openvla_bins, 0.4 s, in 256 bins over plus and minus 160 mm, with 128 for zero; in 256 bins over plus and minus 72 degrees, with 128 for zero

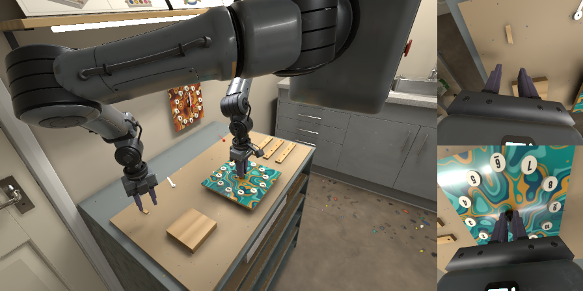R 95 108 881, 7 85 52, -62 45 -64, 15. L -240 194 731, 7 85 52, 85 -32 42, 36. Base. Camera 633, -7 -85 -52

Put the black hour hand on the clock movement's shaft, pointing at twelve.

128 130 129 128 127 127 1 128 128 128 128 128 128 98 128 128 128
